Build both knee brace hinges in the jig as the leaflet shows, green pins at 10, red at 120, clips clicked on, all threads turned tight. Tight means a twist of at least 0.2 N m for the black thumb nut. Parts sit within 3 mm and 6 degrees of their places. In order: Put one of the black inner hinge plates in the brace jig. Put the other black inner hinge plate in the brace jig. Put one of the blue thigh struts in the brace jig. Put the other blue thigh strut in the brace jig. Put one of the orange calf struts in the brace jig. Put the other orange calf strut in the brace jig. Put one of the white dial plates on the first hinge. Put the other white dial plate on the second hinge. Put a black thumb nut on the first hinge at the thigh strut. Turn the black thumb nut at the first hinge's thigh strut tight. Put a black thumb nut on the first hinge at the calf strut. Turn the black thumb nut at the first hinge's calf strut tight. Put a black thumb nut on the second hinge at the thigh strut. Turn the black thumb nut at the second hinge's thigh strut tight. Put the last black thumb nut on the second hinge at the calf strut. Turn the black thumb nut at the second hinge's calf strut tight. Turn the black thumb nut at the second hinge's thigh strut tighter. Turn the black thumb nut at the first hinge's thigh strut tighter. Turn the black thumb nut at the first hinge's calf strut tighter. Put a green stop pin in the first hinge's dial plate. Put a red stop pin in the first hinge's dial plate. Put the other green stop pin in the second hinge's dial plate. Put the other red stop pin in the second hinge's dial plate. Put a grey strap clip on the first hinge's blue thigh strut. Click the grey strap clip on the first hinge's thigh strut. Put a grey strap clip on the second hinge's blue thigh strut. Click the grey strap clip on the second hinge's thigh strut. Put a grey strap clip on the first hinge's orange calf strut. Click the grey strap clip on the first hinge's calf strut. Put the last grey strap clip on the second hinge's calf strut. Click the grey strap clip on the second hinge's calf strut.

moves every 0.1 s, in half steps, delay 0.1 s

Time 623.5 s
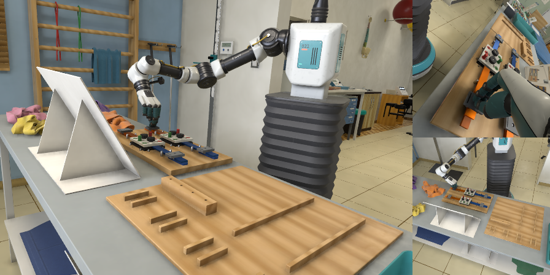C514 R450565556499600500564500423000t515542624i523549625m506549624r490540559l479540553e500515611

R502506502r499501498l500501499
R502484502t502512496m500496498r500501499
R502452502t501502498i500504500m500505500r500500501l500500501
R504420499t500481501i502522502m501519501r500499506l500499503
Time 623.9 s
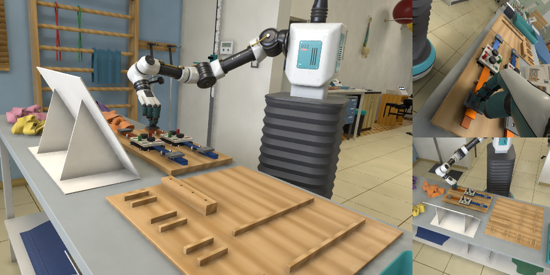C514 R449565556500600500564500423000t515543624i523549625m506549624r490542557l478541552e500515612

R506404501t500470501i502533501m501530502r500499505l501498507
R506410501t500468501i500524500m500529501
R504440501i499516498r500500502
Rm499508499r500500502l500500502
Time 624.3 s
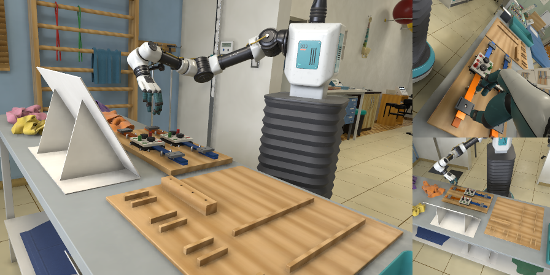C514 R450547556499600500564501423053t515513625i525580626m507581626r490541562l479539558e497506616

Rr500500502
Rr500500502
Rr500500502
hold
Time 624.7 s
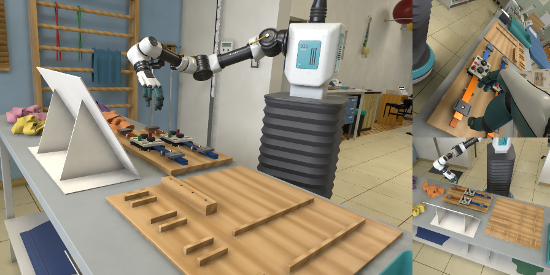C514 R449546556500600500564500423063t515508624i524585625m506586625r490541564l479539560e497506616

hold
hold
hold
hold
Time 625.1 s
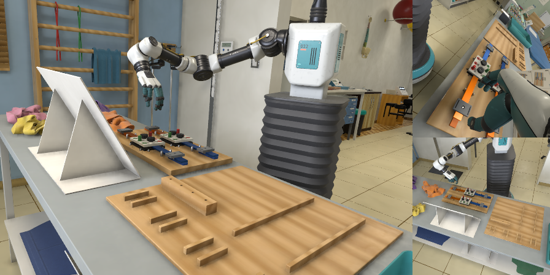C514 R450546556500600500564500423063t515508624i524585625m506586625r490541566l479539560e497506616

hold
hold
hold
hold
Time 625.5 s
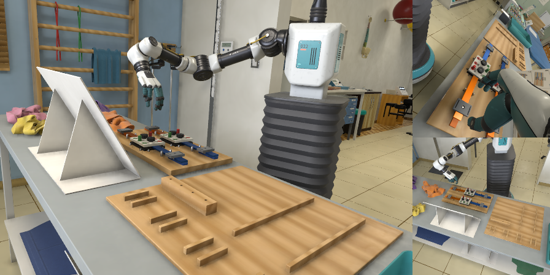C514 R450546556500600500564500423063t515508624i524585625m506586625r490541566l479539560e497506616

done
